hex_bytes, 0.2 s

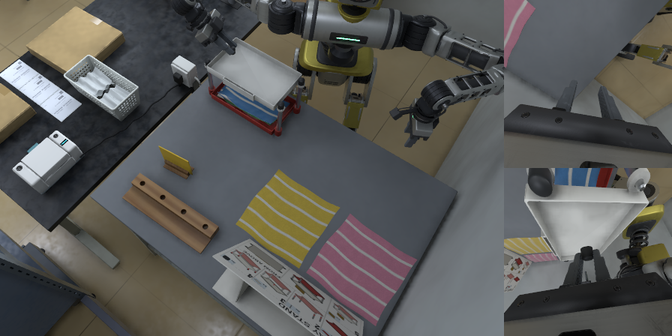R -76 990 954, 68 70 -23, 31 0 95, 20. L 474 1023 622, 0 100 0, 16 0 99, 41. Base. Camera 1236, -1 89 45, 100 1 0

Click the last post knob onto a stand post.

800800800800800800FFF800800800800800800A1682A80078F
